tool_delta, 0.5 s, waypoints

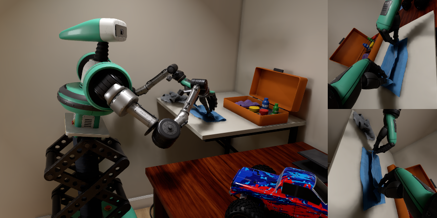R 238 443 1365, 35 93 12, 18 -19 96, 0, tips 16 44 125, 21 58 126, 3 50 127, -13 47 122, -27 49 110. L 175 441 1522, 18 98 7, -89 13 44, 0, tips 15 -44 125, 21 -56 126, 4 -48 126, -13 -47 121, -28 -49 109. Base. Camera 498, 0 31 95, 100 -1 0

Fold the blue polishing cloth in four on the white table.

R504497503500501499500t500511496i499494498m501494497r500500500l500500500 L503503504500500500501t501489496i499508498m500504498r500500500l500499500 B500500500
